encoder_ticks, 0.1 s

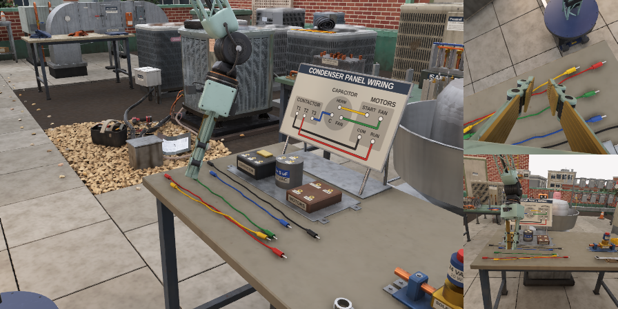R joints 31 57 96 -16 48 13, 600 -424 91, -39 0 -92, 47 86 -20, 32. Torso joints 256. Base. Camera 105 -1343 535, 52 77 -36, 83 -56 -1
2402,2696,3143,1866,2596,2194,32,256,0,0,2048

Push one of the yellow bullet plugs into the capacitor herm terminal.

2422,2702,3131,1960,2627,2184,32,256,0,0,2048
